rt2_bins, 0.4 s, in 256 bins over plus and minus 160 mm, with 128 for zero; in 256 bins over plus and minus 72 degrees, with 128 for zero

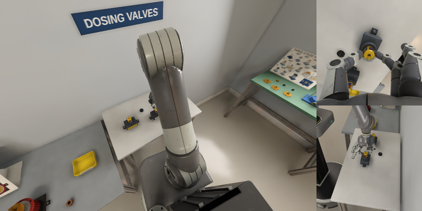R 512 -52 96, 0 1 -100, -90 -45 0, 34, tips 0 -30 175, 30 96 176, 0 27 178, -30 94 177. Camera 10 129 816, 57 -22 -79, -36 -93 0

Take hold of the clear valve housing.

0 128 128 127 128 128 48 223 128 128 128 128 128 128 128 128 128 128 128 128
